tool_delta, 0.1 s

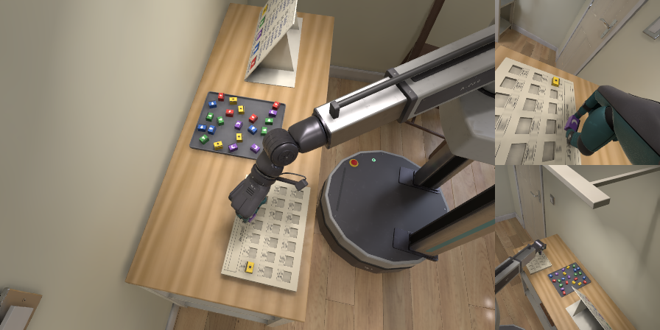R 16 783 285, -1 100 1, -68 1 -73, 5, tips 16 29 121, 16 65 123, 7 33 70, -8 29 64, -17 31 56. Base. Camera 855, 1 87 49, 100 -1 0

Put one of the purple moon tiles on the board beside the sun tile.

R520511500499501481495t502513496i502486497m500500500r500500499l500500501
